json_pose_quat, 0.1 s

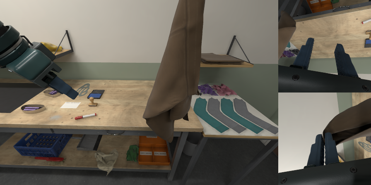R 475 -142 1369, 92 -1 -40, -40 -1 -91, 4. L 371 189 1059, 43 -24 -87, 51 86 1, 40. Base. Head 0 32. Camera 119 0 1209, 85 0 -52, 0 -100 0
{"right": {"position": [0.475, -0.142, 1.369], "rotation": [0.383, -0.593, 0.591, -0.389], "gripper": 0.004}, "left": {"position": [0.371, 0.189, 1.059], "rotation": [0.247, 0.254, 0.933, -0.063], "gripper": 0.040}, "base": [0.000, 0.000, 0.000], "head": [0.000, 0.551]}

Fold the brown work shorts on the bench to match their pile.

{"right": {"position": [0.473, -0.139, 1.348], "rotation": [0.353, -0.612, 0.610, -0.359], "gripper": 0.006}, "left": {"position": [0.370, 0.190, 1.054], "rotation": [0.246, 0.254, 0.933, -0.063]}}
